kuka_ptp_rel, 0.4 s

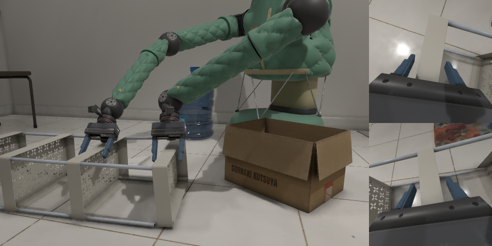R joints 79 -5 -137 36 10 12 -75, 1059 165 185, 50 58 -64, 76 -65 0, 76. L joints 78 38 -114 86 46 -76 -62, 860 336 186, 31 49 -81, 79 -61 -7, 76. Torso joints 185. Camera 1219 1094 461, -48 -86 -19, -87 49 -1

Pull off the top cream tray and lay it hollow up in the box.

R: PTP_REL {A1 3.62, A2 4.39, A3 1.74, A4 9.95, A5 -0.53, A6 -4.34, A7 -1.12}
L: PTP_REL {A1 1.43, A2 0.30, A3 -0.21, A4 3.75, A5 0.47, A6 -2.60, A7 1.78}
SET_torso({t1 1.8})
